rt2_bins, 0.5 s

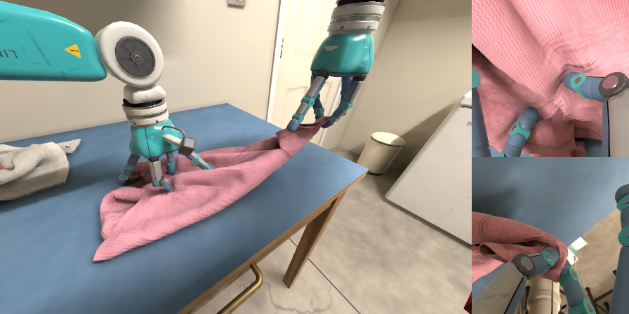R 330 -324 138, 1 0 -100, -100 -7 -1, 0, tips 0 1 123, 75 0 122, 0 10 126, -83 0 119. L 436 -38 24, -1 0 -100, -94 34 0, 38, tips 0 25 123, 90 0 114, 0 -25 123, -90 0 114. Base. Head -29 34. Camera 154 -42 246, 72 -39 -57, -48 -88 0

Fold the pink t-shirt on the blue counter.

0 128 128 128 128 128 128 255 128 128 128 128 128 128 128 128 128 128 128 128 128 128 128 128 128 128 202 128 123 128 130 128 127 128 134 128 126 128 127 128 128 128 128 128
